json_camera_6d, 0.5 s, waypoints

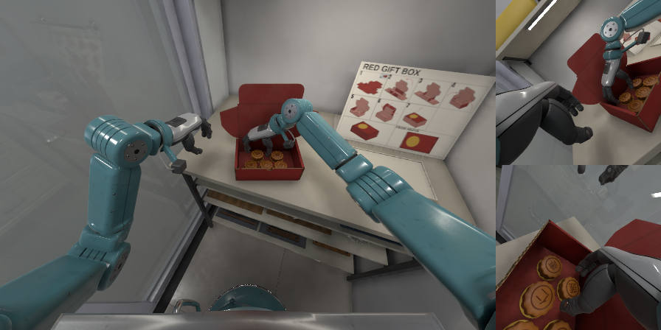R 38 -52 637, 2 59 81, -95 -24 20, 62, tips 15 8 125, 21 85 126, 4 85 125. L -130 -65 477, 14 32 94, -35 90 -26, 36, tips 15 -22 124, 21 -72 125, 4 -73 125. Base. Head 0 50. Camera 1305, 0 -64 -77
{"right": {"position": [0.038, -0.052, 0.637], "rotation": [-0.308, 0.774, -0.553, -0.951, -0.239, 0.195], "gripper": 0.062, "thumb": [0.015, 0.008, 0.125], "index": [0.021, 0.085, 0.126], "middle": [0.004, 0.085, 0.125]}, "left": {"position": [-0.130, -0.065, 0.477], "rotation": [0.925, 0.292, -0.241, -0.351, 0.900, -0.257], "gripper": 0.036, "thumb": [0.015, -0.022, 0.124], "index": [0.021, -0.072, 0.125], "middle": [0.004, -0.073, 0.125]}, "base": [0.000, 0.000, 0.000], "head": [-0.001, 0.881]}

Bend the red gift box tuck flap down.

{"right": {"position": [0.045, -0.041, 0.536], "rotation": [-0.665, 0.600, -0.444, -0.746, -0.549, 0.376], "gripper": 0.063, "thumb": [0.015, 0.007, 0.125], "index": [0.021, 0.086, 0.126], "middle": [0.004, 0.086, 0.125]}, "left": {"position": [-0.130, -0.065, 0.477], "rotation": [0.925, 0.292, -0.241, -0.351, 0.900, -0.257], "gripper": 0.036, "thumb": [0.015, -0.021, 0.124], "index": [0.021, -0.073, 0.125], "middle": [0.004, -0.073, 0.125]}, "base": [0.000, 0.000, 0.000], "head": [-0.001, 0.881]}
